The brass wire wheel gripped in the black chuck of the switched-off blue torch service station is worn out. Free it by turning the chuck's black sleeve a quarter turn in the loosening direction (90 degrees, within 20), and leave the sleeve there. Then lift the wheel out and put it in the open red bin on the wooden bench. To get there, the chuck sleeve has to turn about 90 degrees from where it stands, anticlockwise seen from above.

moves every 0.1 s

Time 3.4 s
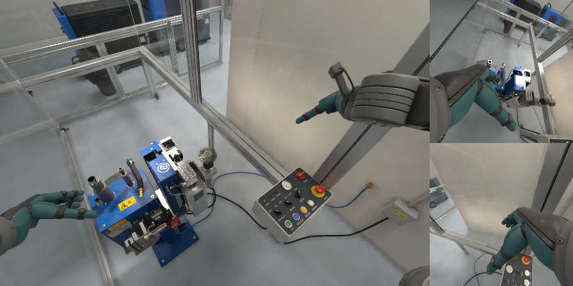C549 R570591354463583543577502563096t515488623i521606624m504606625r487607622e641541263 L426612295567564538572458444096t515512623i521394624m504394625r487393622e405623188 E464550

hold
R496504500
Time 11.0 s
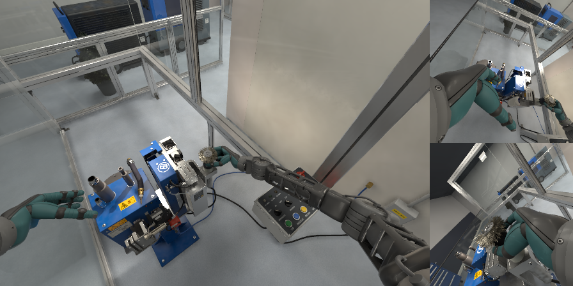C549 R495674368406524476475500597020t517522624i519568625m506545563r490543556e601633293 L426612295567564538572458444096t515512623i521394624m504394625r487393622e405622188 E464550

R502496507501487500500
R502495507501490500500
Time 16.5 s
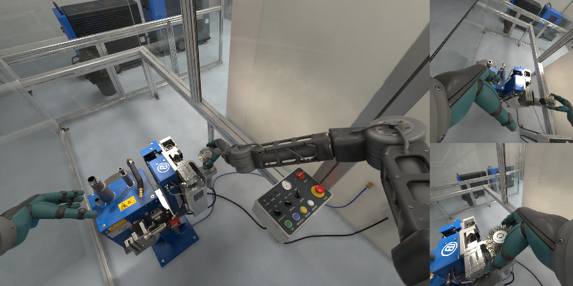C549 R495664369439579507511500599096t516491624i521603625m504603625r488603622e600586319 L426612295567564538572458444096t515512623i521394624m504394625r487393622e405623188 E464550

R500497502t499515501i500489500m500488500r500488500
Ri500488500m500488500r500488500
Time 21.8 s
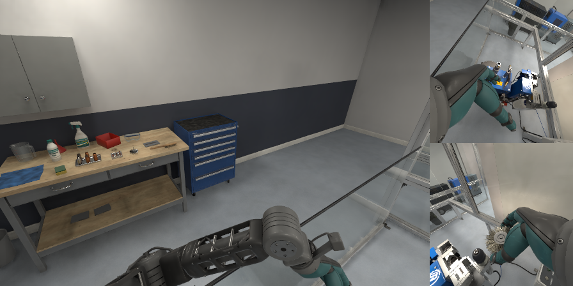C525 R628647192538577552581500441069t515506624i521590625m504591625r488584622e564587097 L569621301535564432441458431096t515512623i521394624m504394625r487393622e464631326 E556525

B502535526
B503541529
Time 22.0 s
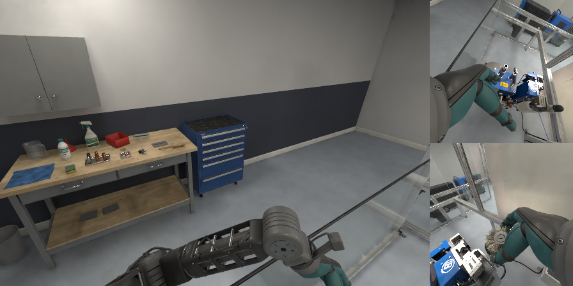C525 R628647192538577552581500441069t515506624i521590625m504591625r488584622e563587096 L569621302535564432441458431096t515512623i521394624m504394625r487393622e464631326 E556525

B504546533
B505550536
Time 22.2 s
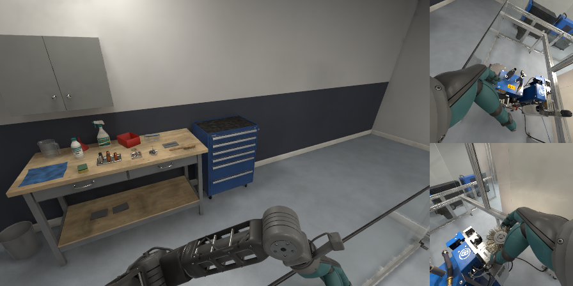C525 R628647192538577552581500441069t515506624i521590625m504591625r488584622e563587095 L569621302535564432441458431096t515512623i521394624m504394625r487393622e465631325 E556525

B507554539
B509558541
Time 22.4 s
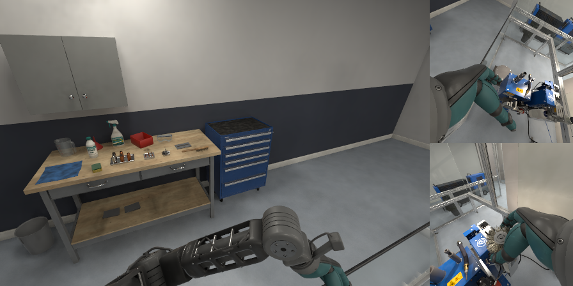C525 R628647192538577552581500441069t515506625i521590625m504591625r488584622e563587094 L569621301535564432441458431096t515512623i521394624m504394625r487393622e465631325 E556525

B511561543
B514564545
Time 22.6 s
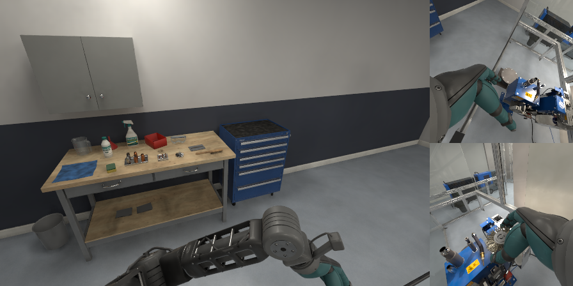C525 R628647192538577552581500441069t515506625i521590625m504591625r488584622e564587099 L569621302535564432441458431096t515512623i521394624m504394625r487393622e462631328 E556525

B517566547
B520568549
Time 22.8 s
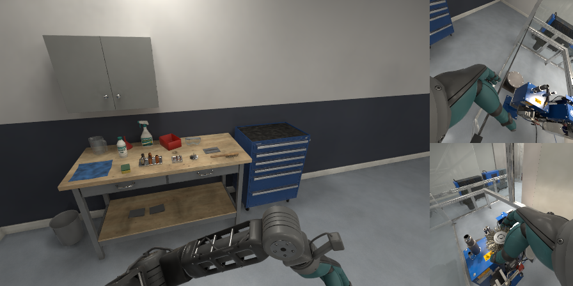C524 R628647192538577552581500441069t515506625i521590625m504591625r488584622e563587093 L569621302535564432441458431096t515512623i521394624m504394625r487393622e465631324 E556525

B523569550
B526570550
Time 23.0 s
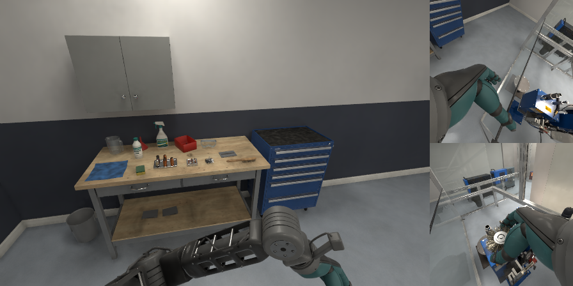C524 R628647192538577552581500441069t515506625i521590625m504591625r488584622e562587093 L569621302535564432441458431096t515512623i521394624m504394625r487393622e465631324 E556525

B529569550
B532568551
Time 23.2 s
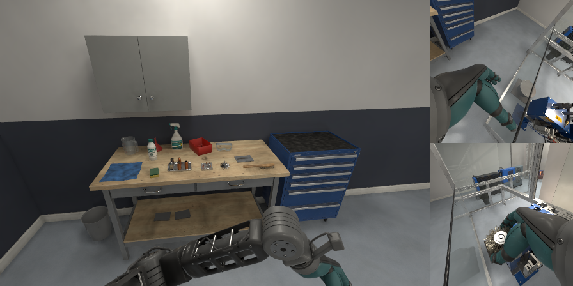C524 R628647192538577552581500441069t515506624i521590625m504591625r488584622e562587093 L569621302535564432441458431096t515512623i521394624m504394625r487393622e465631324 E556525

B534567551
B536564550
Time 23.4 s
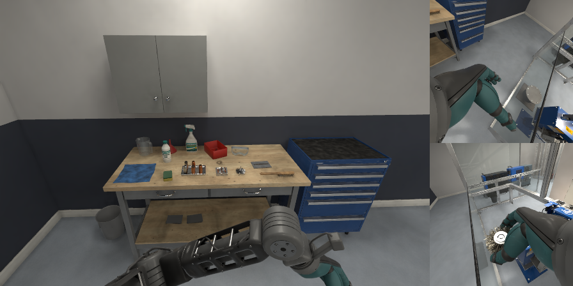C524 R628647192538577552581500441069t515506624i521590625m504591625r488584622e562587093 L569621302535564432441458431096t515512623i521394624m504394625r487393622e464631324 E556525

B537561549
B538558548
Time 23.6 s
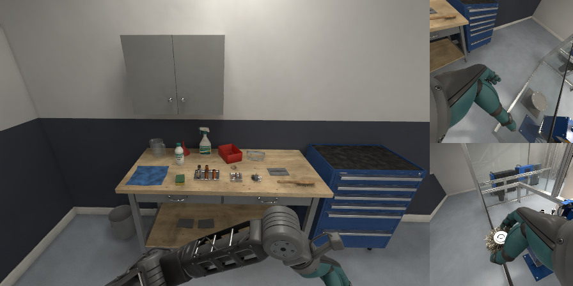C524 R628647192538577552581500441069t515506625i521590625m504591625r488584622e562587093 L569621302535564432441458431096t515512623i521394624m504394625r487393622e464631324 E556525

B539554546
B539550544
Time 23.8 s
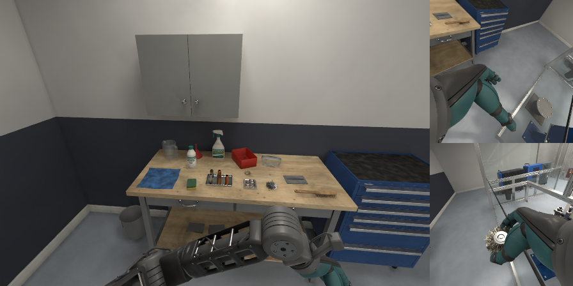C524 R628647192538577552581500441069t515506624i521590625m504591625r488584622e562587094 L569621302535564432441458431096t515512623i521394624m504394625r487393622e464631324 E556525

B538546542
B537542539
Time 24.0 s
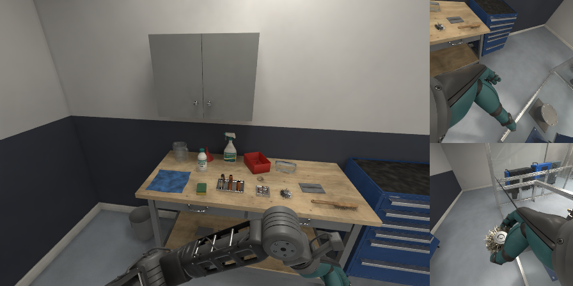C524 R628647192538577552581500441069t515506625i521590625m504591625r488584622e562587094 L569621302535564432441458431096t515512623i521394624m504394625r487393622e463631325 E556525

B535538537
B533533534
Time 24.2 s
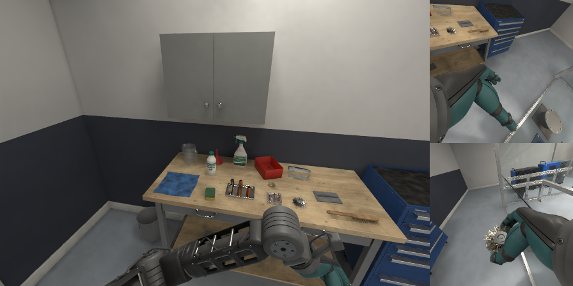C524 R628647192538577552581500441069t515506624i521590625m504591625r488584622e562587095 L569621302535564432441458431096t515512623i521394624m504394625r487393622e463631325 E556525

B531529531
B528525527
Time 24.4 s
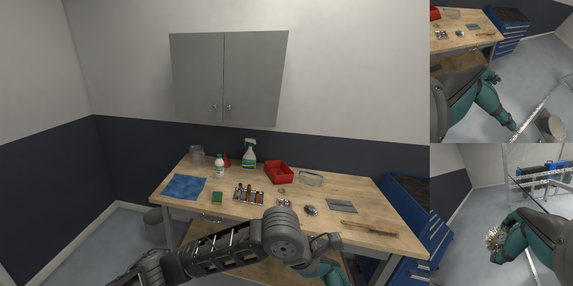C524 R628647192538577552581500441069t515506624i521590625m504591625r488584622e562587096 L569621302535564432441458431096t515512623i521394624m504394625r487393622e463631326 E556525

B524521523
B520517520
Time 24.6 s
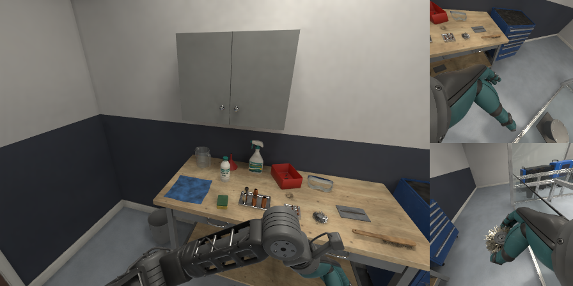C524 R628647192538577552581500441069t515506625i521590625m504591625r488584622e563587097 L569621302535564432441458431096t515512623i521394624m504394625r487393622e462631326 E556525

B516513516
B513510512
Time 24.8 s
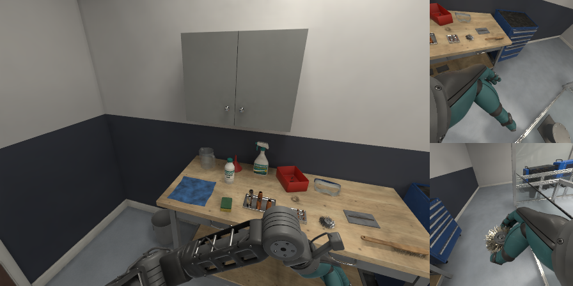C524 R628647192538577552581500441069t515506625i521590625m504591625r488584622e563587097 L569621302535564432441458431096t515512623i521394624m504394625r487393622e462631327 E556525

B509506508
hold
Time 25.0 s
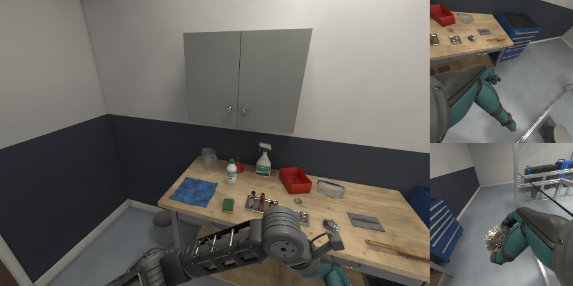C524 R628647192538577552581500441069t515506625i521590625m504591625r488584622e563587098 L569621302535564432441458431096t515512623i521394624m504394625r487393622e462631327 E556525

B502502502
B504504505
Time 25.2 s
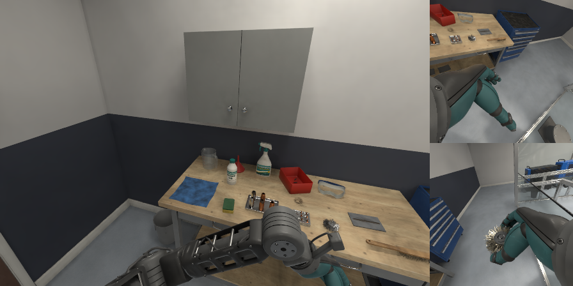C525 R628647192538577551581500441069t515506624i521590625m504591625r488584622e564587098 L569621301535564432441458431096t515512623i521394624m504394625r487393622e462631328 E556525

B509507509
B514510514
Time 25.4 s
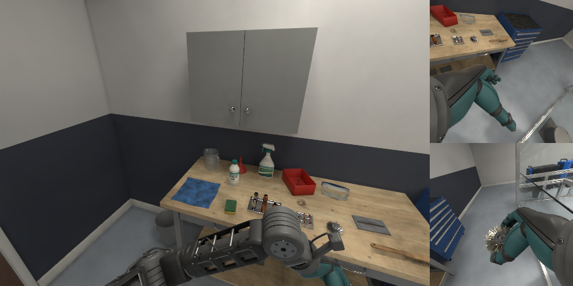C525 R628647192538577552581500441069t515506624i521590625m504591625r488584622e563587097 L569621302535564432441458431096t515512623i521394624m504394625r487393622e462631327 E556525

B519513518
B524516522
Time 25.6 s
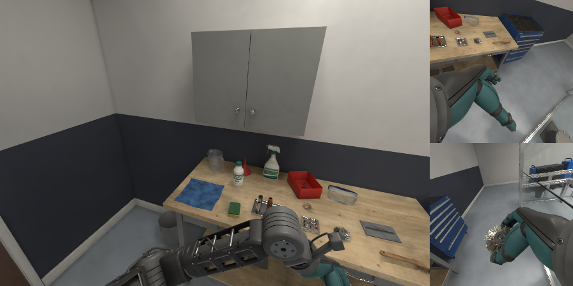C525 R628647192538577552581500441069t515506624i521590625m504591625r488584622e562587097 L569621301535564432441458431096t515512623i521394624m504394625r487393622e462631326 E556525

B528519526
B532522530
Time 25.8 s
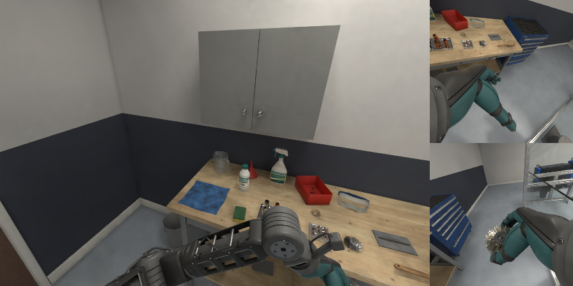C525 R628647192538577552581500441069t515506624i521590625m504591625r488584622e562587096 L569621302535564432441458431096t515512623i521394624m504394625r487393622e463631326 E556525

B537524534
B542525537
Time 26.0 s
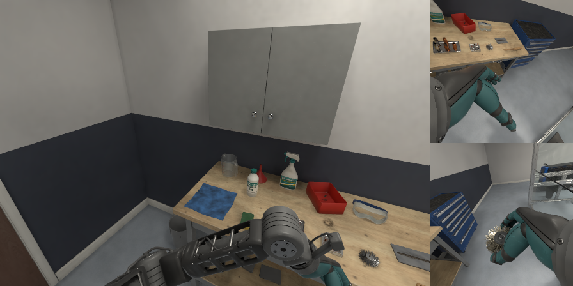C525 R628647192538577552581500441069t515506624i521590625m504591625r488584622e561587095 L569621302535564432441458431096t515512623i521394624m504394625r487393622e463631325 E556525

B547525540
B551526543
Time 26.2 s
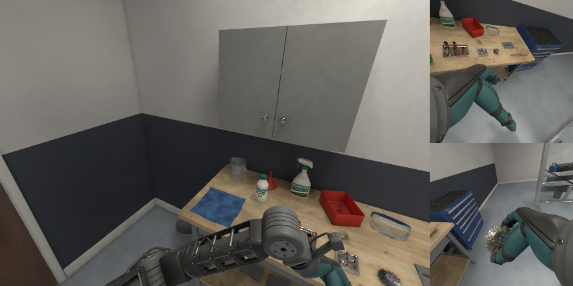C525 R628647192538577552581500441069t515506624i521590625m504591625r488584622e560587095 L569621302535564432441458431096t515512623i521394624m504394625r487393622e462631325 E556525

B555527546
B559527548
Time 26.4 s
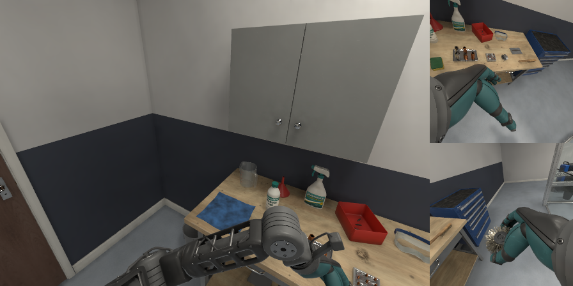C524 R628648192538577552581500441069t515506624i521590625m504591625r488584622e560587094 L569621302535564432441458431096t515512623i521394624m504394625r487393622e462631325 E556525

B563525550
B566524551
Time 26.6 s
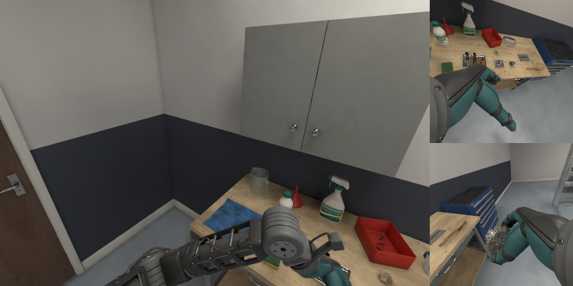C524 R628647192538577552581500441069t515506624i521590625m504591625r488584622e564587099 L569621302535564432441458431096t515512623i521394624m504394625r487393622e462631328 E556525

B569522552
B571519553
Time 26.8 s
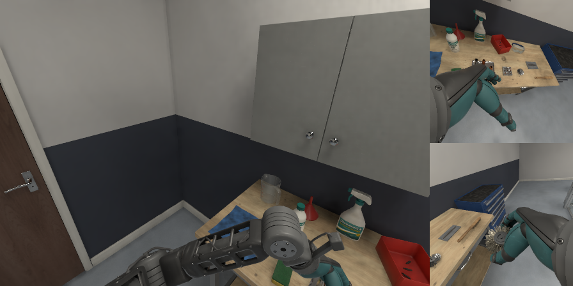C524 R628648192538577552581500441069t515506624i521590625m504591625r488584622e559587094 L568621302535564432441458431096t515512623i521394624m504394625r487393622e462631325 E556525

B573517554
B573515554
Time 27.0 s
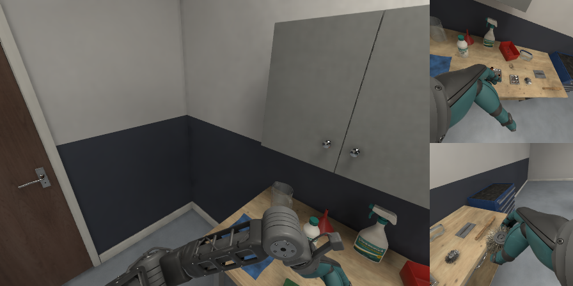C525 R628647192538577552581500441069t515506624i521590625m504591625r488584622e559587094 L569621302535564432441458431096t515512623i521394624m504394625r487393622e461631325 E556525

B573511554
B573508553
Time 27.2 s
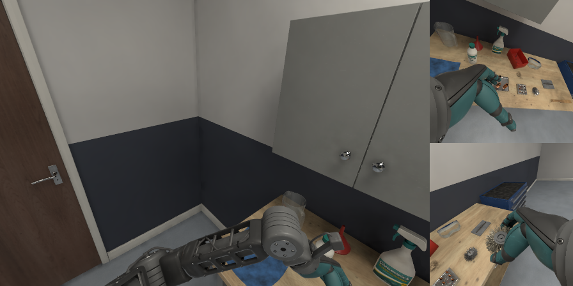C524 R628648192538577552581500441069t515506624i521590625m504591625r488584622e564587099 L569621302535564432441458431096t515512623i521394624m504394625r487393622e462631328 E556525

B571505552
B569502550
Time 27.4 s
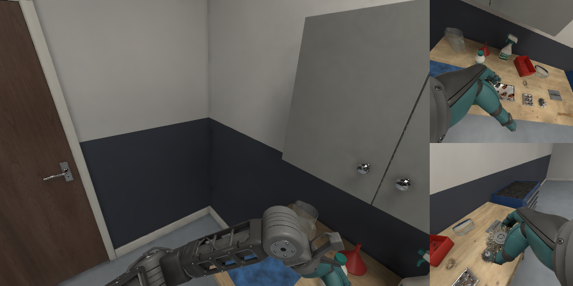C524 R628647192538577552581500441069t515506625i521590625m504591625r488584622e559587095 L569621302535564432441458431096t515512623i521394624m504394625r487393622e461631326 E556525

B566499549
B563497547
